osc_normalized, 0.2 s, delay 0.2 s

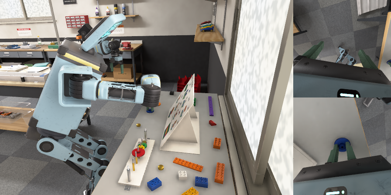R 472 -43 18, 1 0 -100, -72 69 0, 24. L 332 400 182, 0 0 -100, 55 -83 0, 110. Base. Camera 145 -1200 638, 23 88 -41, 96 -28 -5

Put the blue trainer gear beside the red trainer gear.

[0.000, 0.001, 0.040, 0.000, 0.000, 0.000, 0.84, 0.000, 0.000, 0.000, 0.000, 0.000, 0.000, -1.00, 0.000, 0.000, 0.000]
